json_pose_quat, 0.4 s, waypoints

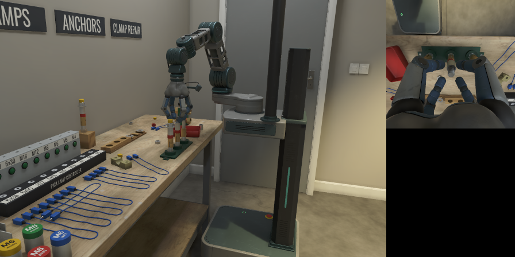R 325 347 151, 0 0 -100, 69 72 0, 42, tips 0 -31 157, 30 0 158, 0 30 158, -30 0 157. Base. Camera -161 1585 452, 30 -92 -26, -95 -32 1
{"arm": {"position": [0.325, 0.347, 0.151], "rotation": [0.000, 0.371, 0.929, 0.000], "gripper": 0.042, "thumb": [0.000, -0.031, 0.157], "index": [0.030, 0.000, 0.158], "middle": [0.000, 0.030, 0.158], "ring": [-0.030, 0.000, 0.157]}, "base": [0.000, 0.000, 0.000]}

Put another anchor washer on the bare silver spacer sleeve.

{"arm": {"position": [0.380, 0.336, 0.180], "rotation": [0.001, 0.371, 0.929, -0.001], "gripper": 0.043, "index": [0.031, 0.000, 0.157], "middle": [0.000, 0.031, 0.158]}}
